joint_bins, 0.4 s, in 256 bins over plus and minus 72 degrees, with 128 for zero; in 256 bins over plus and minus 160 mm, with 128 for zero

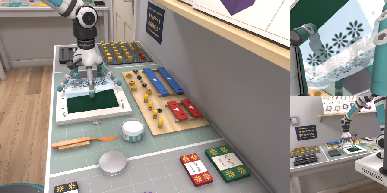R joints -2 7 120 1 53 -70, 486 19 47, 0 1 -100, 31 95 1, 130, tips 0 -74 147, 107 -35 135, 42 59 146, -42 59 146, -108 -35 134. Torso joints 505. Base. Camera 230 -668 462, 51 66 -55, 81 -58 6

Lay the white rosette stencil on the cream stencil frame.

138 127 134 128 123 117 205 128 129 128 128 128 128 128 128 128 129 127 128 128 128 128 128 128 128 128
